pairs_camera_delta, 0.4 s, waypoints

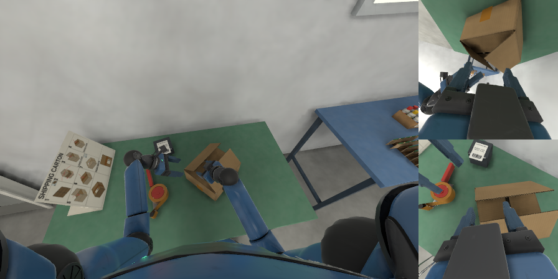R -28 149 796, -46 1 89, 64 -69 34, 65. L -154 142 790, 72 27 64, -28 -73 63, 74. Base. Camera 978, 0 -61 -80

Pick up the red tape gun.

R: position x=+1 y=+0 z=+0 | L: position x=+1 y=+0 z=-1 | base forward=-24 left=+74 turn_left=+4.2
